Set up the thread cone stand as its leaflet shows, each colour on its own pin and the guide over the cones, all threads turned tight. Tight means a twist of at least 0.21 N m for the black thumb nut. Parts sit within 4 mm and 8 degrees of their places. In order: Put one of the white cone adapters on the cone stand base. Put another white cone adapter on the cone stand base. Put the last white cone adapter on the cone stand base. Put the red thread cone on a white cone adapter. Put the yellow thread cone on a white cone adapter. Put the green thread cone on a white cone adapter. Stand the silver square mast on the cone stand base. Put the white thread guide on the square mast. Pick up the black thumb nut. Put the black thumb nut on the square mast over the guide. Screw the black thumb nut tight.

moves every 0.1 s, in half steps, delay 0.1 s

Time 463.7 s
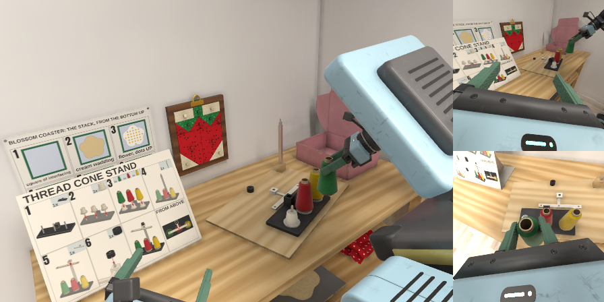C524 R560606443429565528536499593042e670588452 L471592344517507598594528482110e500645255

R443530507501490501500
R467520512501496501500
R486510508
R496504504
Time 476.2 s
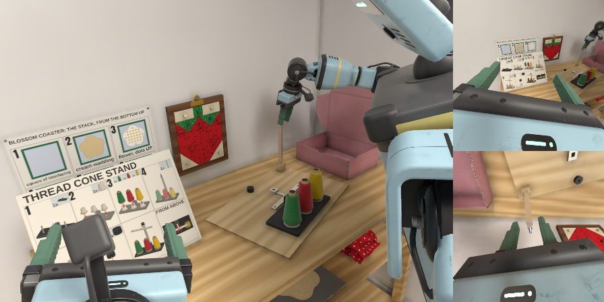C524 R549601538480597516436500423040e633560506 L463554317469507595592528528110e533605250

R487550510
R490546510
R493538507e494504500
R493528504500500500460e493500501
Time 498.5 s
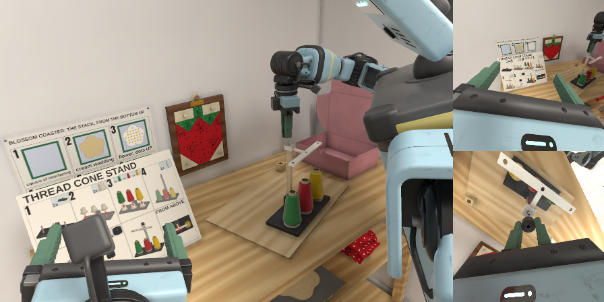C524 R540588470500600500509500400026e607550506 L463554317468507595592528528110e533605250

R513512496
R509514497
R504520499
R500522500
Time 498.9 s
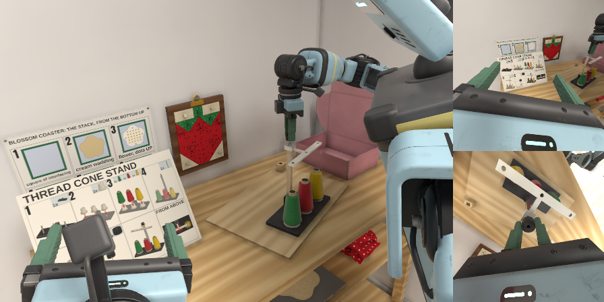C524 R543591470500600500509500400026e609551506 L463554317469507595592528528110e533605250

R500520500
R500516500
hold
hold
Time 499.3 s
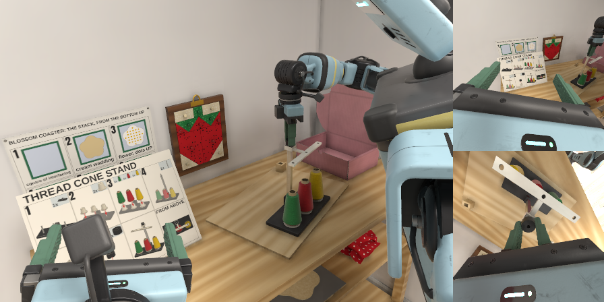C524 R543595470500600500509500400026e609553507 L463554317469507595592528528110e533605250

R500504500
hold
R500504500500502500500
R500504500500514500500
R499504501500534500500
R499504501500566500500e499494499
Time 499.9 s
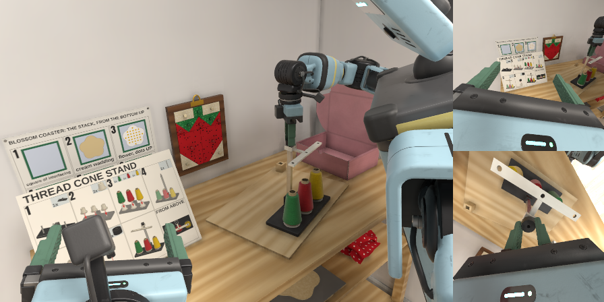C524 R543595470500600500502500400026e609553507 L463554317469507595592528528110e533605250

R499506501500596500500
R500506500500608500500
R500506500500610500500e499496499
R500506500499610499500
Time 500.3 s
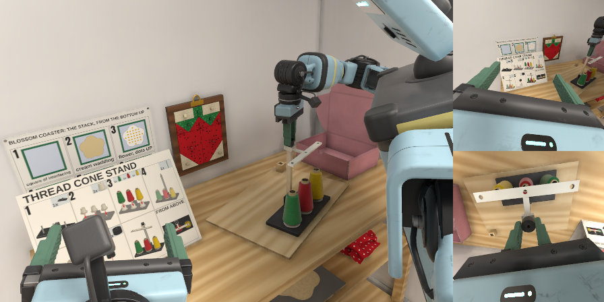C524 R543595470499600500437500422026e609552506 L463554317469507595592528528110e533605250

R500506500499610499500
R500506500499610499500
R500506500499612499500e499494499
R500506500499612499500
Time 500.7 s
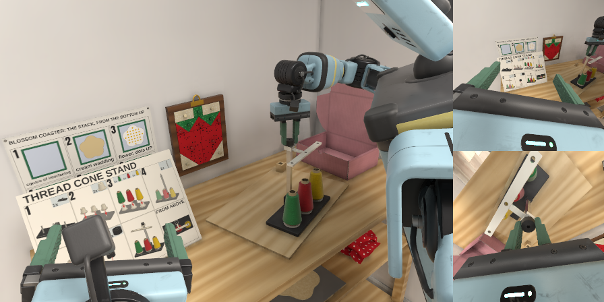C524 R542595470499600500400499493026e610551506 L463554317469507595592528528110e533605250

R501506499499610499500
R501506499499610499500
R500506500499612499500e499492499
R500506500499612499500
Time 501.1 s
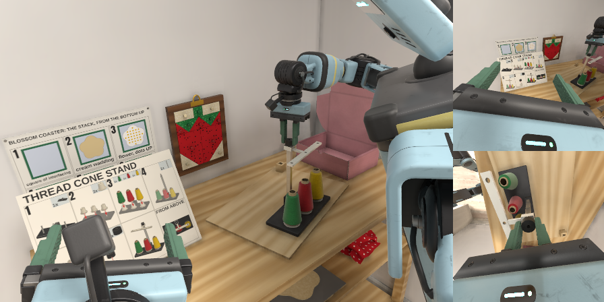C524 R542595470499600501427499569026e610551506 L463554317469507595592528528110e533605250

R501506499499610499500
R501506499499610499500
R500506500497610500500e503496500
R500506500497610500500
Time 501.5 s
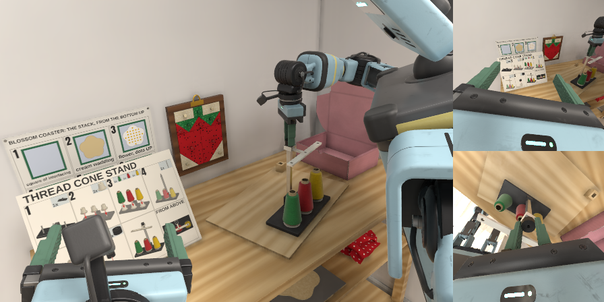C524 R542595470500600501501499600026e610549506 L463554317469507595592528528110e533605250

R501506499497612500500
R500506497499612499500
R499506499497610500500e501492499
R500506500497610500500
